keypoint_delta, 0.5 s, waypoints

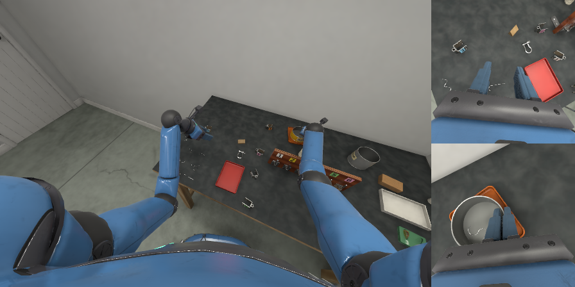R 565 707 592, 42 77 48, 75 0 -66, 7. L -44 565 487, 54 77 34, 54 0 -84, 46. Base. Camera 745, 0 80 60, 100 0 0

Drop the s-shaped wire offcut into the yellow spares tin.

R500500500482500515518500484 B500500500
